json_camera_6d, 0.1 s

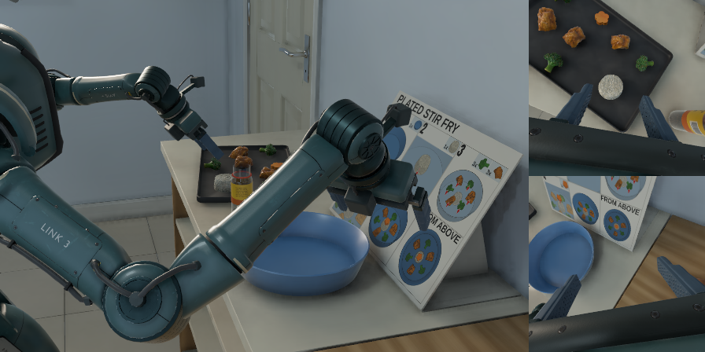R 168 50 937, 33 49 81, 86 21 -47, 110. L -124 -63 1517, 54 63 55, 47 31 -82, 68. Base. Camera 611, 1 -93 -37
{"right": {"position": [0.168, 0.050, 0.937], "rotation": [0.395, -0.849, 0.349, 0.858, 0.205, -0.471], "gripper": 0.110}, "left": {"position": [-0.124, -0.063, 1.517], "rotation": [0.693, -0.709, 0.131, 0.475, 0.312, -0.823], "gripper": 0.068}, "base": [0.000, 0.000, 0.000]}

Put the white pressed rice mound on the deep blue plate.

{"right": {"position": [0.175, 0.051, 0.937], "rotation": [0.411, -0.836, 0.364, 0.851, 0.208, -0.483], "gripper": 0.110}, "left": {"position": [-0.124, -0.063, 1.516], "rotation": [0.693, -0.709, 0.131, 0.474, 0.311, -0.824], "gripper": 0.068}, "base": [0.000, 0.000, 0.000]}
